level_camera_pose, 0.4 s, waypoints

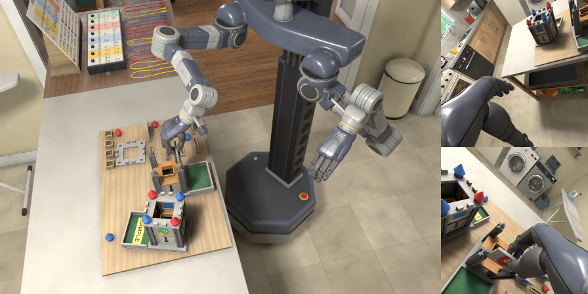R -188 994 831, -1 100 4, -97 0 -24, 2, tips 15 37 125, 24 54 126, 6 54 126, -10 42 56, -22 41 51. L 288 940 715, 0 100 0, 74 0 67, 96, tips 15 12 123, 21 -106 124, 4 -106 125, -13 -107 122, -28 -104 102. Base. Camera 1219, -3 77 64, 100 3 0
R453748458499600504403500476002t500500500i500500500m500500500r500500500l500500500 L572735429500600500574500567096t500500500i500500500m500500500r500500500l500500500 B500500500

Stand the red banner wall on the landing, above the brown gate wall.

R453750458499600504403500476000t502511496i499495499m500493496l501499501
